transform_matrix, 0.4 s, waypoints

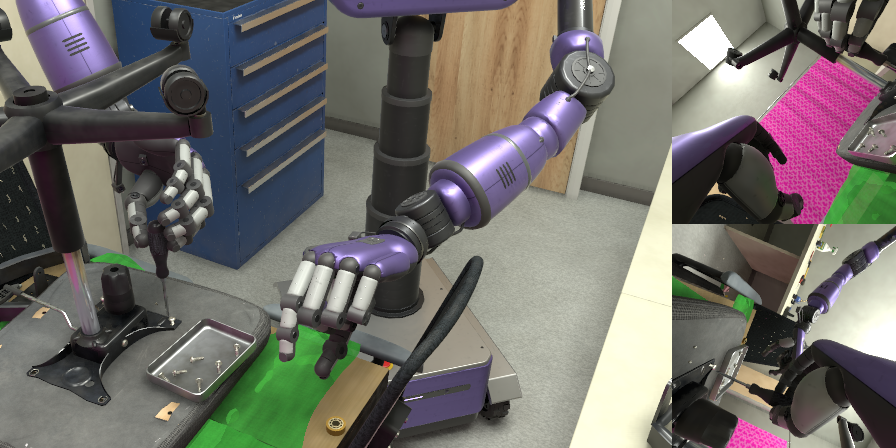R 533 -665 923, 92 -29 -25, 31 95 5, 26, tips 26 55 218, 37 107 219, 8 108 219, -21 102 213, -48 106 191. L 811 -474 846, 55 -51 -66, -27 64 -72, 45, tips 27 -33 218, 27 -132 220, 11 -76 130, -17 -70 116, -37 -68 104. Camera 1647 -705 1605, -81 26 -52, 29 96 2
right matrix: -0.219 0.314 0.924 0.533 0.126 0.948 -0.293 -0.665 -0.968 0.053 -0.247 0.923; gripper: 0.026; thumb: 0.026 0.055 0.218; index: 0.037 0.107 0.219; middle: 0.008 0.108 0.219; ring: -0.021 0.102 0.213; little: -0.048 0.106 0.191
left matrix: -0.789 -0.268 0.553 0.811 -0.575 0.639 -0.511 -0.474 -0.216 -0.721 -0.658 0.846; gripper: 0.045; thumb: 0.027 -0.033 0.218; index: 0.027 -0.132 0.220; middle: 0.011 -0.076 0.130; ring: -0.017 -0.070 0.116; little: -0.037 -0.068 0.104

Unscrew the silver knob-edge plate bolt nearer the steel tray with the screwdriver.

right matrix: -0.151 0.637 0.756 0.533 0.203 0.769 -0.607 -0.658 -0.967 0.062 -0.246 0.924; gripper: 0.011; thumb: 0.029 0.083 0.210; index: 0.036 0.089 0.213; middle: 0.008 0.100 0.216; little: -0.049 0.106 0.191
left matrix: -0.785 -0.281 0.553 0.812 -0.584 0.634 -0.506 -0.475 -0.208 -0.720 -0.662 0.846; index: 0.026 -0.131 0.220; middle: 0.011 -0.076 0.129; ring: -0.018 -0.071 0.115
